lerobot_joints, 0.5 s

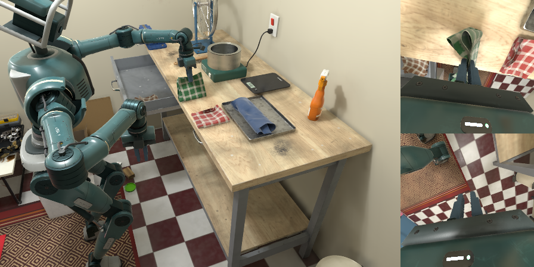R joints 116 87 -117 140 -90 88 -28, 283 -314 922, 0 0 -100, 98 -18 0, 16. L joints 93 15 -84 57 -93 92 -137, 605 97 980, 9 -3 -100, 0 -100 3, 6. Torso joints 360. Base. Camera 214 -1145 1647, 26 75 -61, 94 -34 -1
{"right_j1.pos": 115.8, "right_j2.pos": 87.4, "right_j3.pos": -117.3, "right_j4.pos": 139.5, "right_j5.pos": -90.4, "right_j6.pos": 88.1, "right_j7.pos": -27.8, "right_grip.pos": 14, "left_j1.pos": 92.8, "left_j2.pos": 14.9, "left_j3.pos": -84.2, "left_j4.pos": 57.4, "left_j5.pos": -93.4, "left_j6.pos": 92.2, "left_j7.pos": -137.5, "left_grip.pos": 5, "t1.pos": 359.9, "forward.pos": 0.0, "left.pos": 0.0, "turn_left.pos": 0.0}

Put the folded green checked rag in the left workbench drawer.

{"right_j1.pos": 115.8, "right_j2.pos": 87.4, "right_j3.pos": -117.3, "right_j4.pos": 139.6, "right_j5.pos": -90.5, "right_j6.pos": 88.1, "right_j7.pos": -27.8, "right_grip.pos": 14, "left_j1.pos": 95.5, "left_j2.pos": 22.0, "left_j3.pos": -83.7, "left_j4.pos": 66.9, "left_j5.pos": -92.5, "left_j6.pos": 96.4, "left_j7.pos": -128.3, "left_grip.pos": 5, "t1.pos": 359.9, "forward.pos": 0.1, "left.pos": -0.1, "turn_left.pos": 0.0}
